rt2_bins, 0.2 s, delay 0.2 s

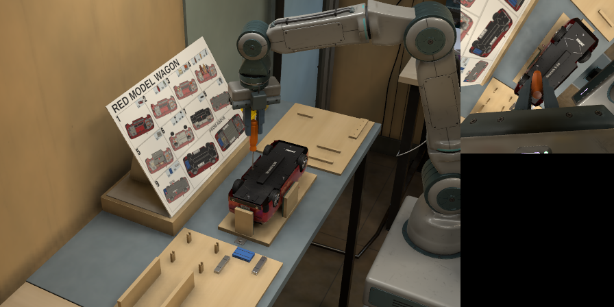R 495 137 220, 1 0 -100, -73 -69 -1, 17. Camera -48 1219 983, 40 -72 -57, -88 -48 -2

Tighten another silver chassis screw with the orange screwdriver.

0 128 128 128 129 128 38 255
